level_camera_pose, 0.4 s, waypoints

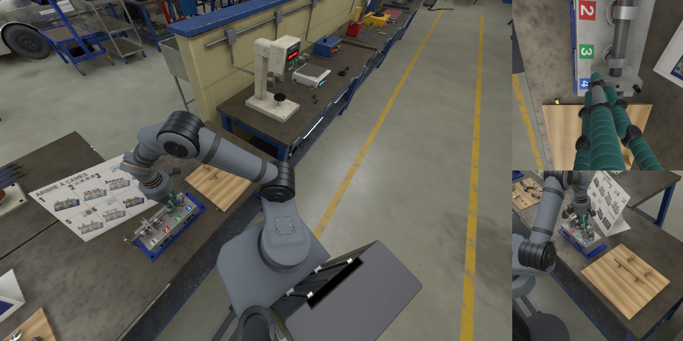R -364 711 320, 0 100 0, -99 0 -14, 19. Base. Camera 857, 0 81 58, 100 0 0
R409678330500600500401500486019 B500500500

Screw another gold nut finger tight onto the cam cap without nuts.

R409678330500600500407500462007
